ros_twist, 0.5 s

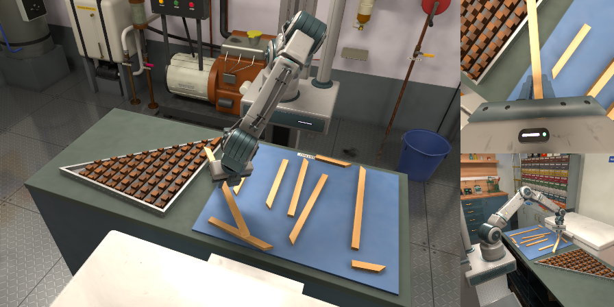R 602 -27 78, -28 -31 -91, -63 77 -6, 18. Base. Camera 1286 243 791, -73 -27 -63, -35 94 0

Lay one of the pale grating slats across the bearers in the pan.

twist: {linear: {x: 0.050, y: -0.228, z: 0.001}, angular: {x: -0.04, y: -0.04, z: 0.51}}
gripper: {position: 0.000}
cmd_vel: {linear: {x: 0.000, y: 0.000}, angular: {z: 0.000}}
